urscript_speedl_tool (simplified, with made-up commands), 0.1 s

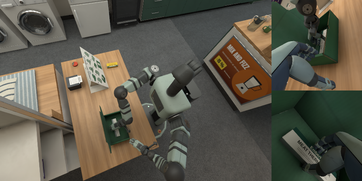R -71 1180 156, -1 100 1, -95 0 -32, 35, tips 13 12 105, 18 60 105, 3 60 105, -11 61 102. L 103 1080 35, -12 99 9, 82 16 -55, 71, tips 12 3 105, 17 -80 105, 3 -81 105, -10 -81 102. Base. Camera 1197, 8 91 41, 100 -9 0

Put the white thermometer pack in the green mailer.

right: speedl(in_tool([0.000, 0.000, 0.000, 0.00, 0.00, 0.00]), a=5)
right: rq_move(142)
right: set_thumb([0.000, 0.000, 0.000])
right: set_index([0.011, 0.011, -0.001])
right: set_middle([0.000, 0.000, 0.000])
right: set_ring([0.000, 0.000, 0.000])
left: speedl(in_tool([0.000, 0.000, 0.000, 0.00, 0.00, 0.00]), a=5)
left: rq_move(28)
left: set_thumb([0.000, 0.000, 0.000])
left: set_index([0.000, 0.000, 0.000])
left: set_middle([0.000, 0.000, 0.000])
left: set_ring([0.000, 0.000, 0.000])
set_base([0.000, 0.000, 0.00])
